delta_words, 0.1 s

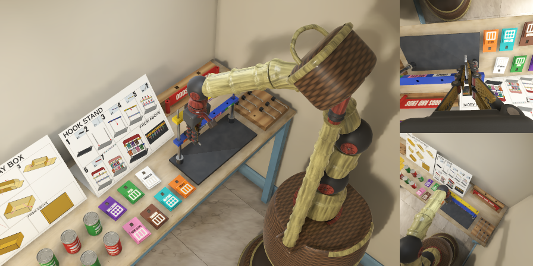R -6 1303 1040, -6 100 6, -71 0 -71, 5. Base. Camera 1481, 1 78 63, 100 -1 0

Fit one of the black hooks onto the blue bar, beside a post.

R tipaway 0 open 14 B500500500
